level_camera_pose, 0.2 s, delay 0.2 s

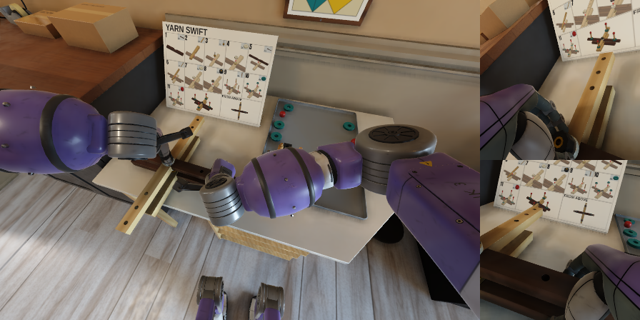R -90 469 240, -40 91 13, 31 0 95, 35, tips 15 22 124, 22 72 125, 3 72 125, -12 68 122. L -213 403 281, 0 100 0, 51 0 -86, 24, tips 15 -27 124, 24 -66 125, 6 -67 125, -10 -40 60. Base. Head 7 56. Camera 492, 0 83 56, 100 0 0
R477617310460591513531500595035t500500500i500500500m500500500r500500500 L447601320500600500551500414024t500500500i500500500m500500500r500500500 B500500500 E500500

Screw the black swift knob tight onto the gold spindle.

R477617310460591513531500595020t499520495i499487497m500493498r501498500 L447601320500600499467499406009t503465486i498516495m500516493r500500497
